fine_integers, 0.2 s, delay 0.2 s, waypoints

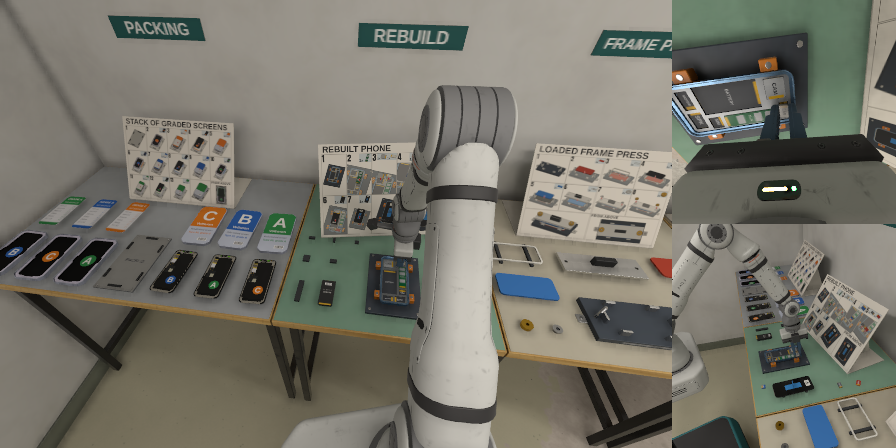R 554 -134 41, 8 -8 -99, 95 -30 10, 12. Base. Camera 6 138 739, 72 -11 -69, -14 -99 0
55352,-13402,4082,24486,17832,342,1226,0,0,0

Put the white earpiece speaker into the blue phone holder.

55342,-13390,4142,24562,17774,304,1726,-20,1,3
